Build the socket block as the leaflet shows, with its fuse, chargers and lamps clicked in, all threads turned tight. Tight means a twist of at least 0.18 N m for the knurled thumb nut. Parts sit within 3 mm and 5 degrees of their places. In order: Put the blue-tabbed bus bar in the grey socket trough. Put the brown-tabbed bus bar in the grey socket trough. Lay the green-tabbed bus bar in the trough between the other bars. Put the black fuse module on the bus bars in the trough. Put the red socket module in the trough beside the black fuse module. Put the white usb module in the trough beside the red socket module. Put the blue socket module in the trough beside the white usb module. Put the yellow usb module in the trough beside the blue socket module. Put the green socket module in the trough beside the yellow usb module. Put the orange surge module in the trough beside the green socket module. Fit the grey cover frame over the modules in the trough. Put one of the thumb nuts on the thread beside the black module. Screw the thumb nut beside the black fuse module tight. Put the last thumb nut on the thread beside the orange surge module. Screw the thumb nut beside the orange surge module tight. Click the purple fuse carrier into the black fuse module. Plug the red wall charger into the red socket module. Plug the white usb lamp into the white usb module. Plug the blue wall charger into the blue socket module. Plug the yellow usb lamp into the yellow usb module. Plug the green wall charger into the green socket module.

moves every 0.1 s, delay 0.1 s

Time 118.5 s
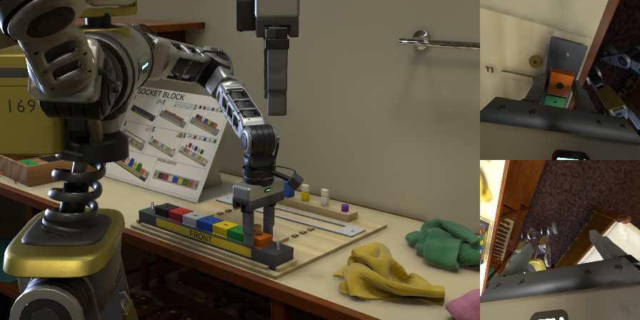C514 R509539458500600500499500400110e450503423 L509636602500600500432500427050e482551663

L500489500
L501488501500500500522
L502490507
L504493515
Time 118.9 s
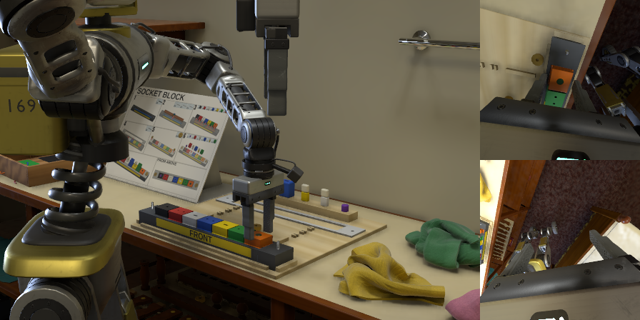C514 R509539458500600500499500400110e450503423 L509632602500600500432500427052e482549664

L507496529
L511497542
L513499549
L513502550
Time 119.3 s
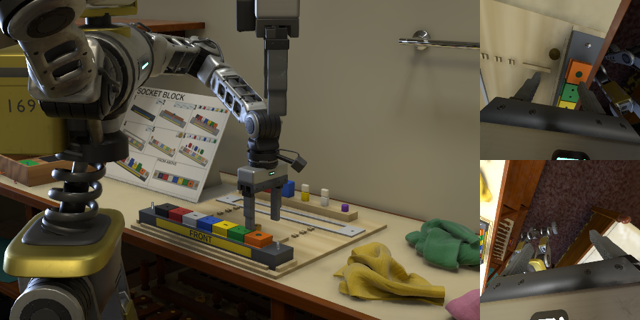C514 R509539458500600500499500400110e450503423 L513629614500600500432500427072e474545668

L513504550
L513506551501499500500
L513507551
L512508551
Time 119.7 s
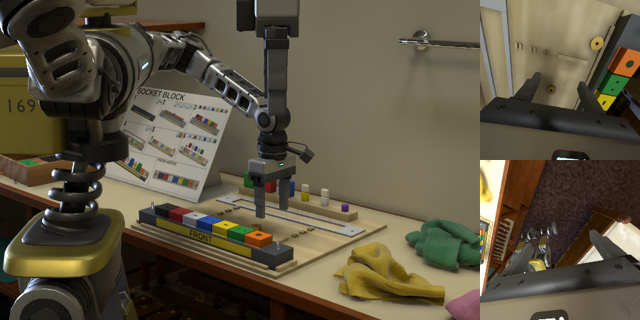C514 R509539458500600500499500400110e450503423 L519631636500600500432500426072e465543672

L513509550500500500500
L513509550
L513508549e508501498
L511508546e511501497
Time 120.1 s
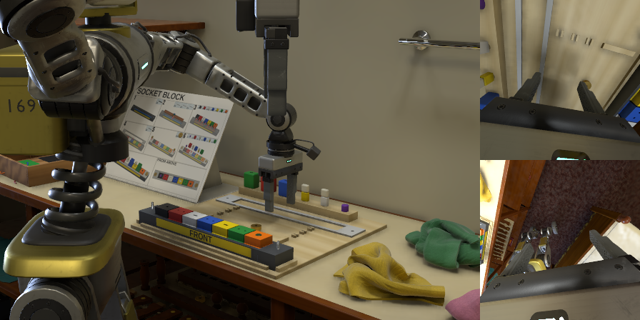C514 R509539458500600500499500400110e450503423 L525635658500600499433499426072e464543672

L509506534
L505505521501499500500
L503502509
hold
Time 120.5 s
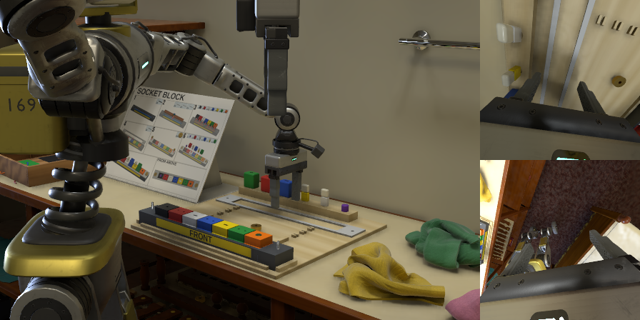C514 R509539458500600500499500400110e450503423 L528637673500600500433499426072e467544671

L500500500
hold
L500502500
L499512500
L499521500
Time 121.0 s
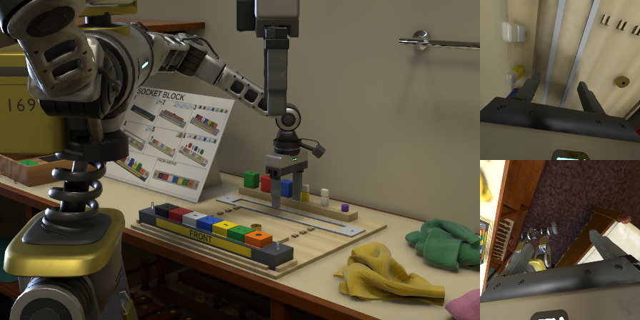C514 R509539458500600500499500400110e450503423 L529638674500600500433500425072e468545671

L499519500
L500510500
L500504500
hold
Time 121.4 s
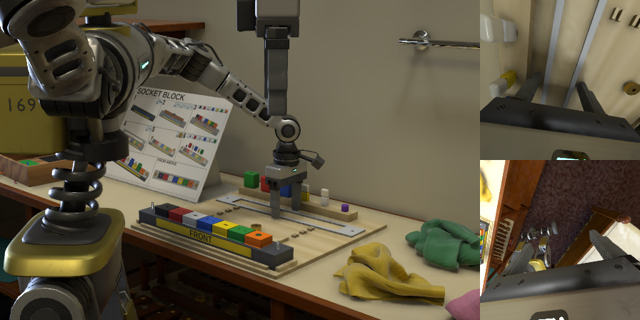C514 R509539458500600500499500400110e450503423 L528645674500600500433500425072e470547669

hold
L500499500500500500480
hold
L500500500
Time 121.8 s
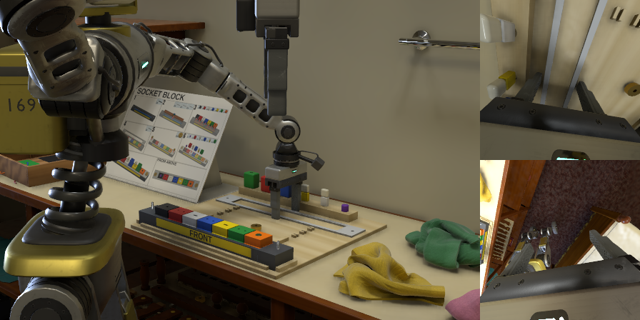C514 R509539458500600500499500400110e450503423 L528645674500600500433500426059e470548669

hold
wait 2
L500497500
L499494499
L495490495499500500500
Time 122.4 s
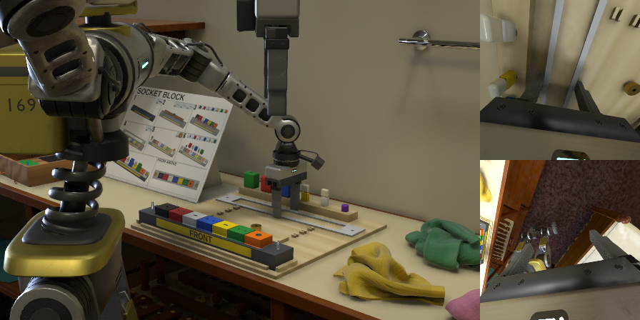C514 R509539458500600500499500400110e450503423 L528644674500600500433500425059e470547669

L489489488
L479487477498500501500
L470486467497501502500
L465486462497501503500
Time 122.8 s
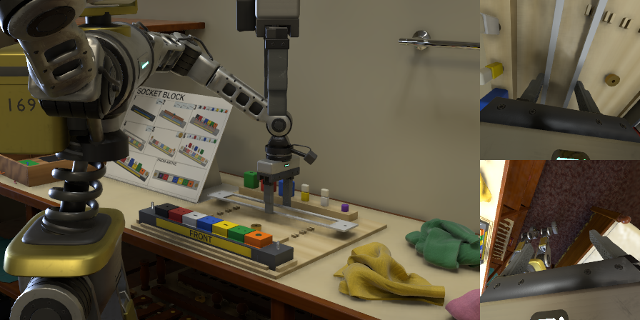C514 R509539458500600500499500400110e450503423 L521639667499600498433498426059e464544672

L463486461497500503500
L463486461497500503500
L462488460497501503500
L462489460497501503500
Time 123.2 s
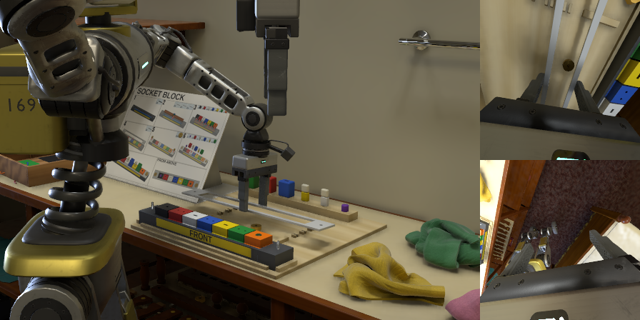C514 R509539458500600500499500400110e450503423 L505633650495600494433493426059e452540674

L463490460496500503500
L464492461496500503500
L466495464497501503500
L475498473498501502500
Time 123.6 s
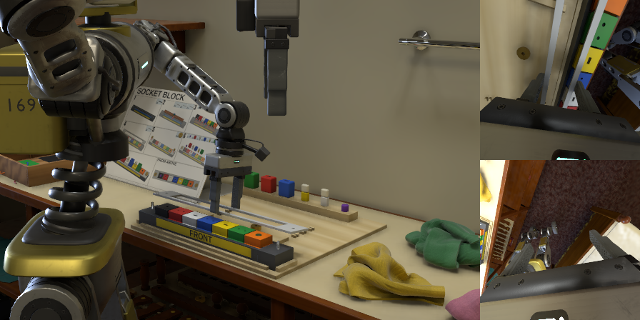C514 R509539458500600500499500400110e450503423 L489629633491599490433487427059e445537675

L485501483499500502500
L493502493499500501500
L498501498
hold
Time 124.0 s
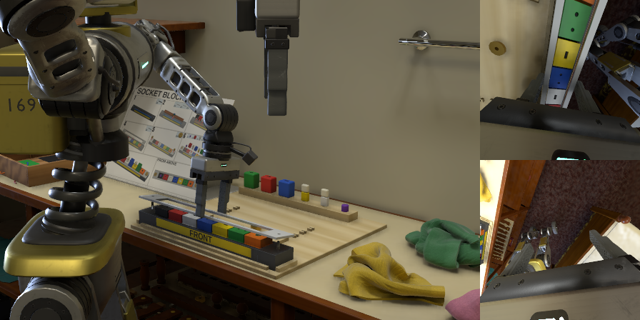C514 R509539458500600500499500400110e450503423 L483630627489599488433484428059e444537675

hold
L500501500
L500503500
L500505500
L500504500
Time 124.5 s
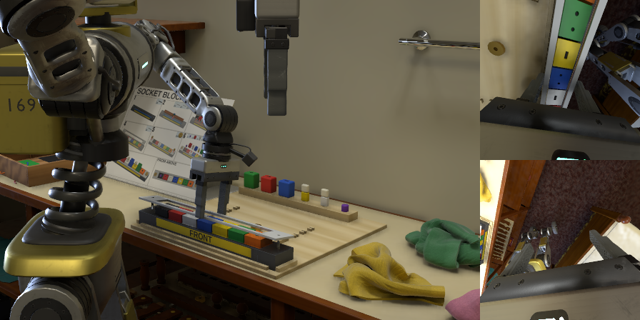C514 R509539458500600500499500400110e450503423 L483630627489599488433484428059e444537675

L500503500
L499501500
L499500499
L499500499501500499500
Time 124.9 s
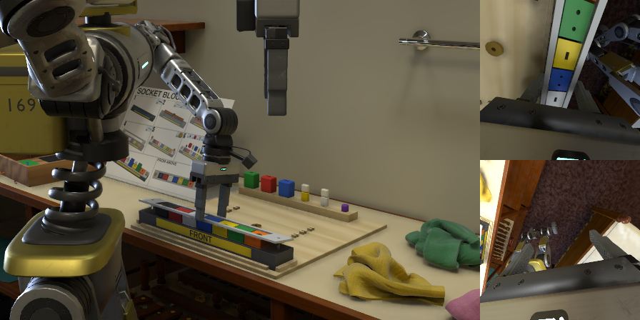C514 R509539458500600500499500400110e450503423 L483632627489599488433484428059e445538675

L499500499502500498500
L499500499504500497500
L499501500505500496500
L499502500506500495500
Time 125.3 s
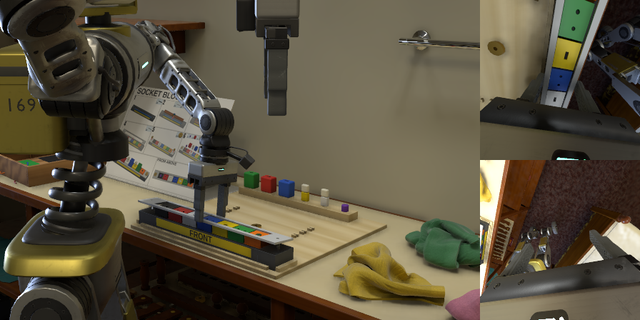C514 R509539458500600500499500400110e450503423 L483632627494600494432492427059e445538675

L500502499506500495500
L500502499504500497500
L500501500501500499500
L500502500
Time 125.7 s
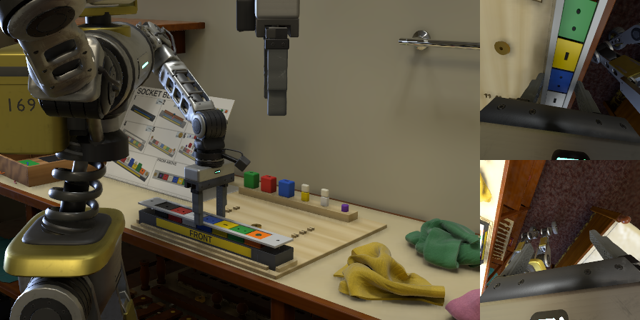C514 R509539458500600500499500400110e450503423 L483633627499600500432500427059e446538675

L500502500
L500503500
L500505500
L500505500
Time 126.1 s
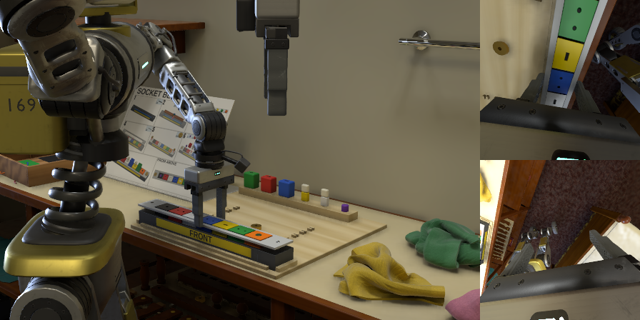C514 R509539458500600500499500400110e450503423 L483634627499600500432499427059e447539675

L500505500
L500505500
L500504500
hold
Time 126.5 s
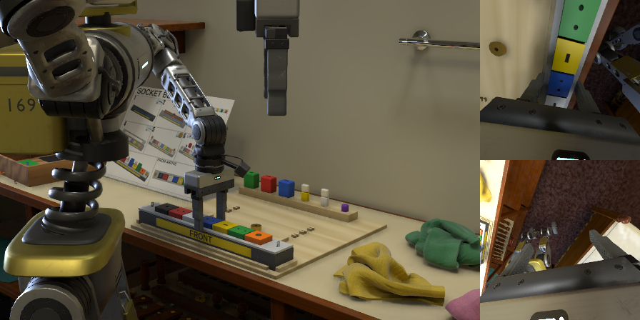C514 R509539458500600500499500400110e450503423 L483636627499600500432499427059e448540675

hold
L500500500500500500510
L500500500500500500509
hold
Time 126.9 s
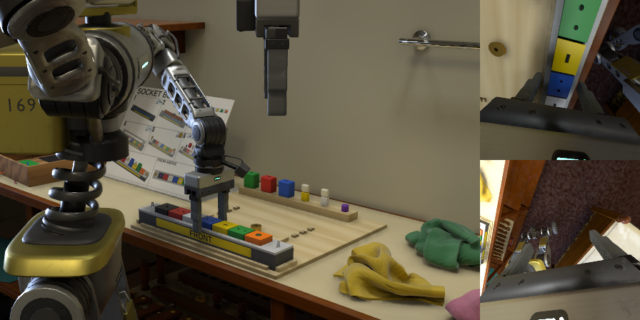C514 R509539458500600500499500400110e450503423 L483636627500600500432500427069e448540675

hold
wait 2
L500494500
L501488500
L503485502500496500500
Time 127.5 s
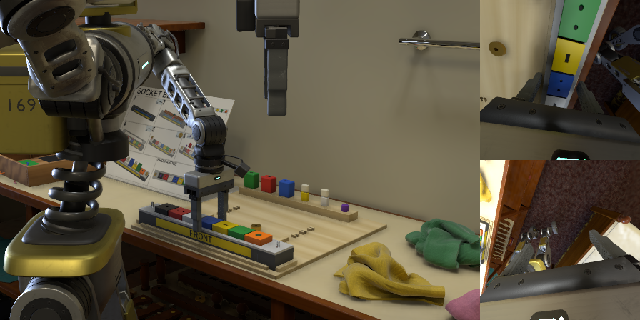C514 R509539458500600500499500400110e450503423 L483635627499600500432499427068e447539675

L506484505500491500500
L512487509500482500500e492498500
L518492513500474500469e497500500
L521496515500470500500e502501500
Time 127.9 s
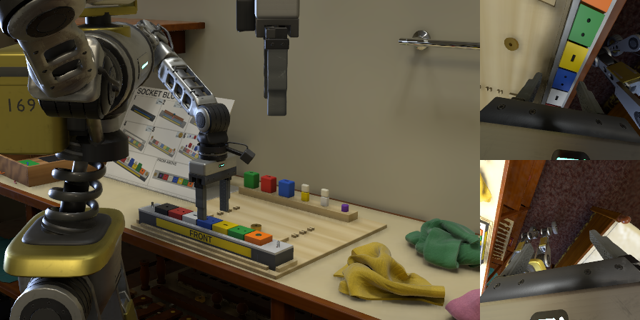C514 R509539458500600500499500400110e450503423 L486629629500600500443500418068e444537675

L522499516500469500500e506501500
L522504516500469500500e509503500
L522507515500469500500
L521510515500469500500
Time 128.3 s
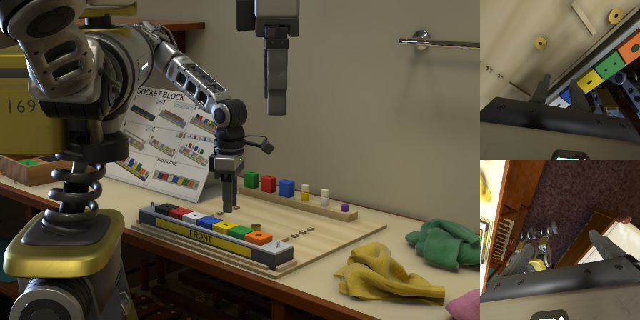C514 R509538458500600500499500400110e450503423 L495629636500600499486499401037e446538675

L521512516500469500500
L521513516501470500500
L520513514501472500500e517505499
L515512510500479499500e514502499
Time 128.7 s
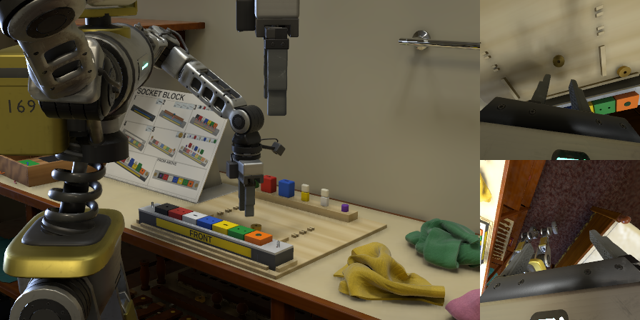C514 R509539458500600500499500400110e450503423 L504634642499600500533500405037e452541674

L509510507500487499500
L504506503500494500500
hold
hold
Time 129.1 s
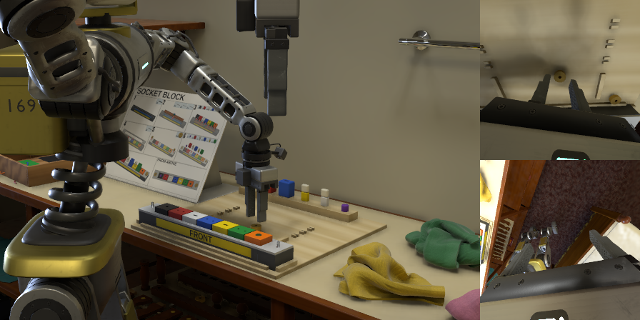C514 R509539458500600500499500400110e450503423 L509638645500600499553500415037e457542674

hold
L500509501
L500518501
L500517500
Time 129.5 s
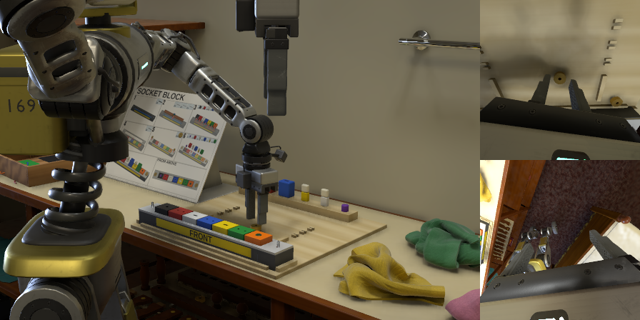C514 R509539458500600500499500400110e450503423 L509642646500600500553500415037e459543673

L500509500
L500503500
hold
hold
L500500500500500500481
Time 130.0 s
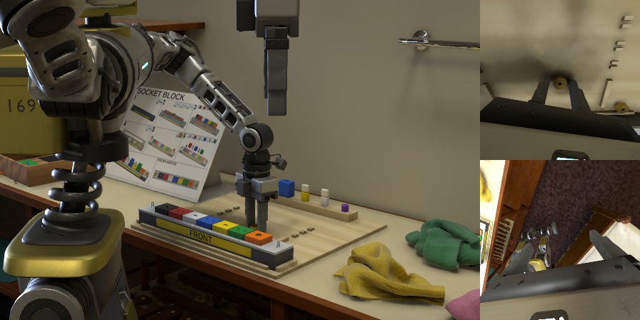C514 R509539458500600500499500400110e450503423 L509644646500600500553500415037e460544673

hold
hold
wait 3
L500496500
L499492500500499500500
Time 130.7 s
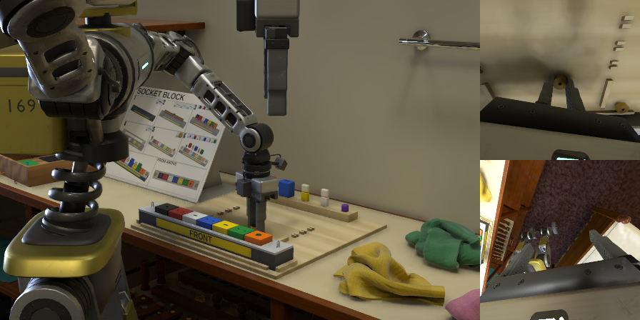C514 R509539458500600500499500400110e450503423 L509644646500600500553500415023e460544673

L494489501500497499500
L485487503500493500500
L470485507500487500500
L457484510500481500500
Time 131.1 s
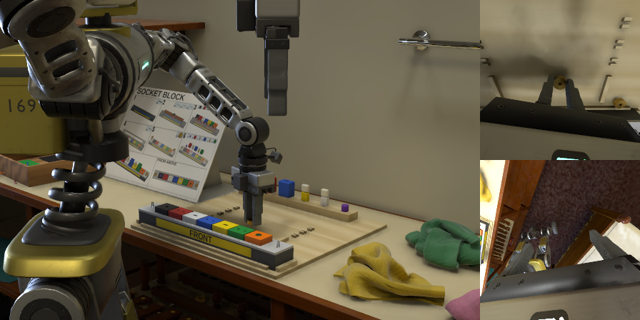C514 R509539458500600500499500400110e450503423 L504639646500600500559500420023e451540675

L450484511500478500500
L448485511500477501500e445481495
L448487512500477501500e445483489
L448488512500477500500e445482483
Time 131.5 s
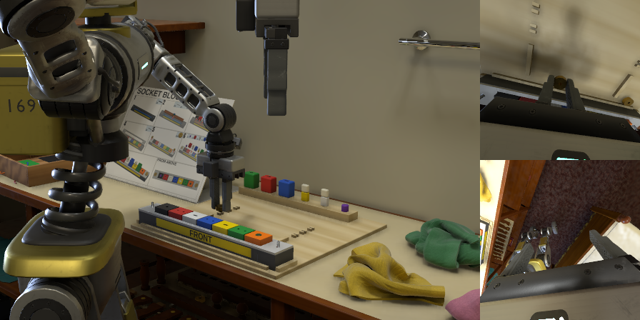C514 R509539458500600500499500400110e450503423 L483632652500600500582500443023e427532673

L448491511500478500500
L448494511499478500500
L449497511499478501500e460481475
L453500511500479501500
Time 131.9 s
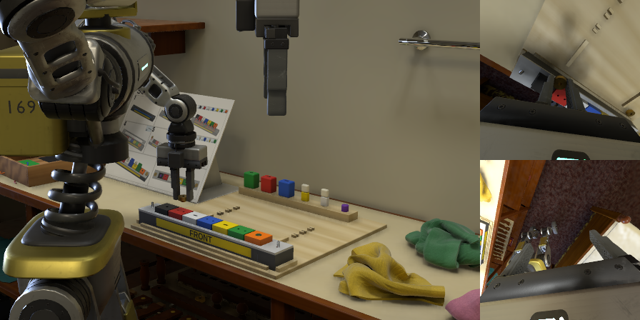C514 R509538458500600500499500400110e450503423 L460629657501600499597499474023e406523663

L465502508500484500500
L478503505500491500500
L490503502500496501500
hold
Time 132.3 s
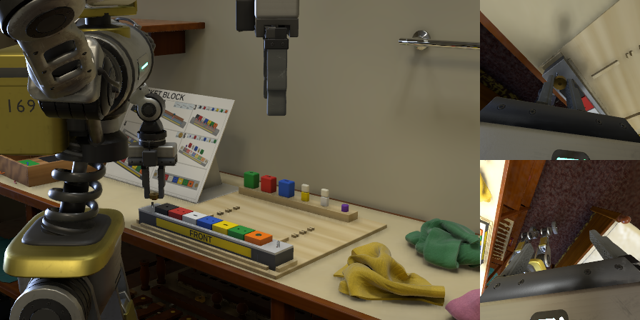C514 R509539458500600500499500400110e450503423 L447629660500600499600500495023e400520658

hold
hold
L501500501
L501502502
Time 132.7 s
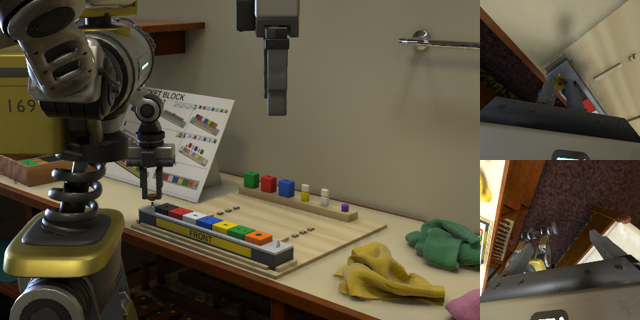C514 R509539458500600500499500400110e450503423 L447630660500600499600500495023e400520658

L500504502
L500505501501501499500
L500505500
L500505500500500500500
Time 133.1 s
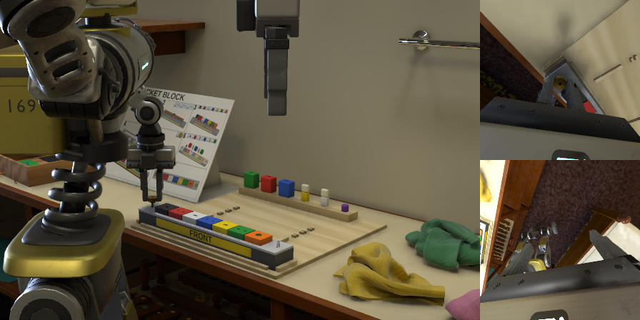C514 R509539458500600500499500400110e450503423 L447631661500600500600500494023e401521659

L500505500
L500504500
L500502500
hold
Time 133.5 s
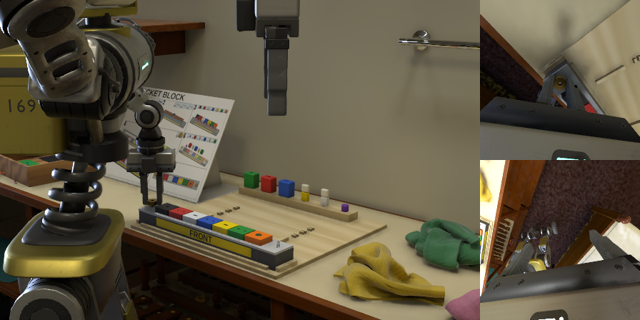C514 R509539458500600500499500400110e450503423 L447633661500600500600500494023e402522660

hold
L500500500500525500500e506495503
L500500500500550500500
L500500500500559500500
L500500500500559500500e523485510
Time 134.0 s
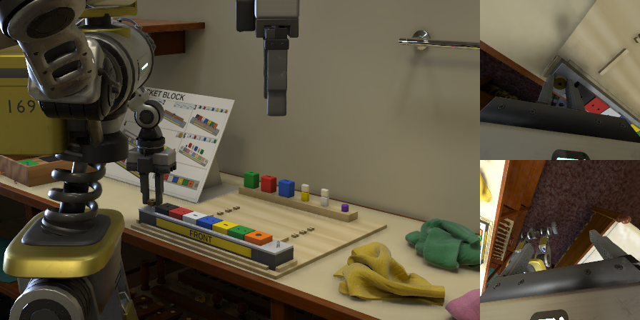C514 R509539458500600500499500400110e450504423 L447633661500600500591500459023e405519661

L500500500500559500500
L500500500500559500500e523488508
L500500500500559500500
L500500500500560500500
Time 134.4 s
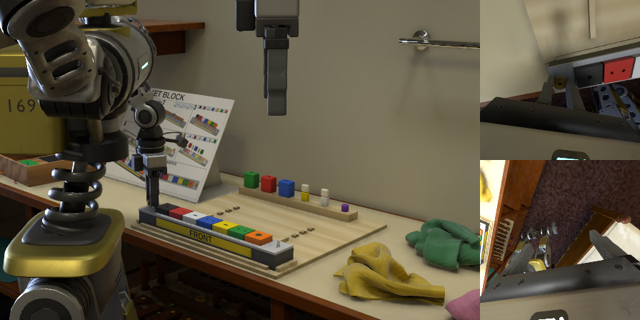C514 R509539458500600500499500400110e450503423 L447633661500600500526500403023e415513665

L500500500500560500500e522492505
L500500500500559500500
L500500500500559500500
L500500500500559500500
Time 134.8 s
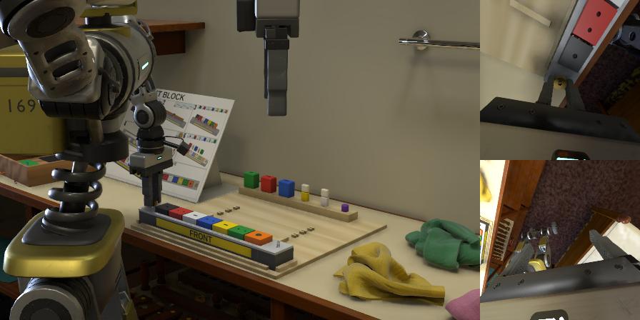C514 R509539458500600500499500400110e450503423 L447633661500600500440500420023e426510667

L500500500500559500500
L500500500500559500500
L500500500500559500500
L500501500500559500500
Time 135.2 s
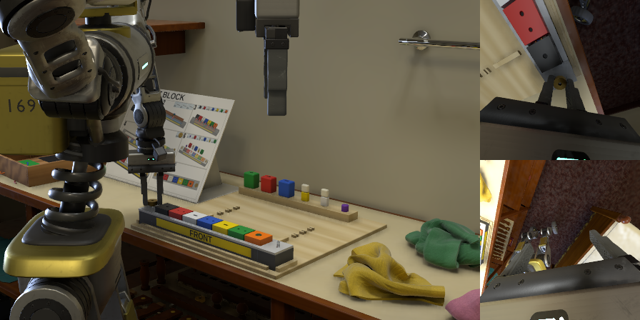C514 R509539458500600500499500400110e450503423 L447633661500600500400500497023e436508669

L500500500500559500500
L500501500500551500510
L500500500500510500509
L500500500500465500500e487500500
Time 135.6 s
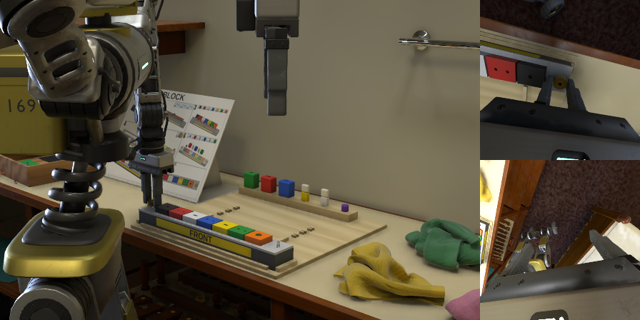C514 R509539458500600500499500400110e450503423 L447633661500600500432500573033e443507669

L500499501500444500500
L500500501500440500500
L500500500500440500500
L500500500500441500500
